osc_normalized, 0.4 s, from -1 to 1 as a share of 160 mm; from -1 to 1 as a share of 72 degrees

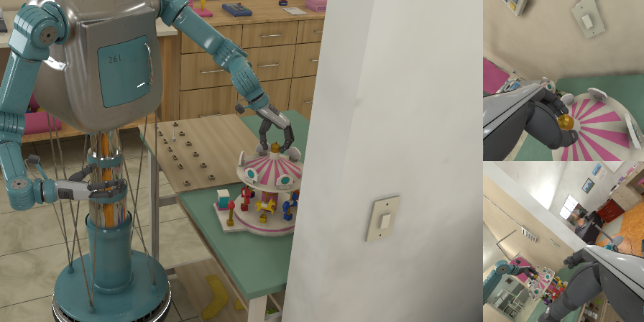R 348 -286 242, 6 100 6, 100 -5 -2, 96, tips 15 -12 123, 21 106 124, 4 106 125. L 592 160 251, 0 0 -100, -87 -49 0, 35, tips 15 -22 124, 21 -72 125, 4 -71 125. Base. Camera 1417 -1162 1084, -50 71 -50, 79 61 7

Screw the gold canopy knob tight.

[0.000, 0.000, 0.000, 0.000, 0.000, 0.000, -1.00, 0.000, 0.000, 0.000, 0.000, 0.000, 0.000, 0.000, 0.000, 0.000, 0.012, 0.018, 0.001, 0.002, 0.009, 0.003, 0.34, 0.001, -0.036, -0.006, 0.000, 0.018, -0.003, 0.000, 0.013, -0.003, 0.000, 0.000, 0.000]
